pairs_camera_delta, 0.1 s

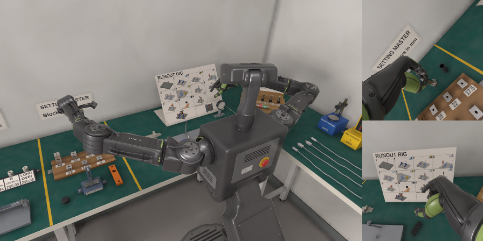R 186 -158 1435, -65 70 30, -24 -56 80, 33, tips 15 14 124, 15 80 126, 6 43 74, -10 40 66, -21 39 59. L -492 32 1254, -3 82 57, 25 56 -79, 5, tips 16 -35 124, 23 -51 124, 6 -59 125, -10 -42 56, -22 -41 51. Base. Camera 882, 2 -82 -57

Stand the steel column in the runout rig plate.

R: position x=-1 y=+0 z=+0 rotation rx=+0.0 ry=+0.1 rz=-0.1 grip=+1 thumb thumb_x=+0 thumb_y=+0 thumb_z=+0 index index_x=+0 index_y=+0 index_z=+0 middle middle_x=+0 middle_y=+0 middle_z=+0 ring ring_x=+0 ring_y=+0 ring_z=+0 little little_x=+0 little_y=+0 little_z=+0 | L: position x=-1 y=+0 z=-1 rotation rx=+0.1 ry=+0.1 rz=-0.1 grip=-5 thumb thumb_x=+0 thumb_y=-13 thumb_z=-5 index index_x=-1 index_y=+4 index_z=-2 middle middle_x=+0 middle_y=+10 middle_z=-5 ring ring_x=-1 ring_y=+0 ring_z=+0 little little_x=+0 little_y=+0 little_z=+0 | base forward=+1 left=-19 turn_left=+0.0
